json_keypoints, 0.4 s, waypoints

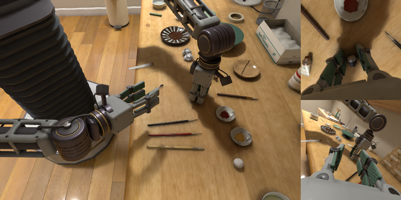R 635 163 141, -2 98 -21, 98 6 20, 46. L 698 363 21, -1 0 -100, 27 -96 0, 40. Camera 891 -51 562, -45 39 -80, 70 72 -3
{"right": {"points": [636.9, 45.9, 166.6, 602.1, 161.0, 134.6, 667.1, 165.2, 147.8]}, "left": {"points": [699.1, 363.6, 140.5, 705.8, 334.3, 20.6, 689.5, 391.8, 20.5]}}

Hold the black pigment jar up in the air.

{"right": {"points": [636.8, 45.9, 166.7, 601.7, 161.1, 134.7, 667.1, 165.3, 148.0]}, "left": {"points": [707.9, 365.6, 140.5, 715.5, 336.6, 20.5, 699.1, 394.1, 20.4]}}
